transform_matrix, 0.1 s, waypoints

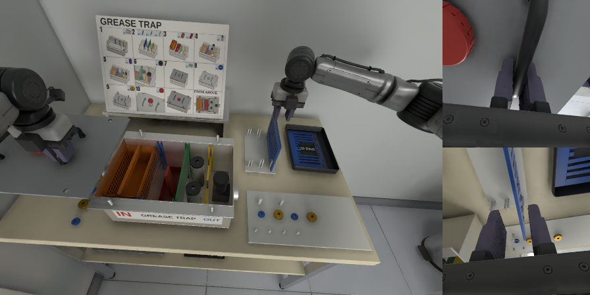R 562 -300 197, 0 0 -100, -54 -84 0, 30. L 659 314 227, 1 1 -100, -53 -85 -2, 12. Base. Camera 213 156 615, 56 -36 -75, -49 -87 6
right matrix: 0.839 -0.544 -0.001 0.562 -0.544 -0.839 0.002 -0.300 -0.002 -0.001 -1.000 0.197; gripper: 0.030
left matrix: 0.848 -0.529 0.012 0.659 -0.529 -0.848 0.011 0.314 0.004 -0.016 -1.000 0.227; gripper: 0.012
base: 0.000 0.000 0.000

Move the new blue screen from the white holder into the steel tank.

right matrix: 0.840 -0.543 0.003 0.562 -0.543 -0.840 0.008 -0.300 -0.002 -0.008 -1.000 0.186
left matrix: 0.848 -0.529 0.014 0.660 -0.529 -0.848 0.015 0.315 0.004 -0.020 -1.000 0.228; gripper: 0.000
base: 0.000 0.001 0.000
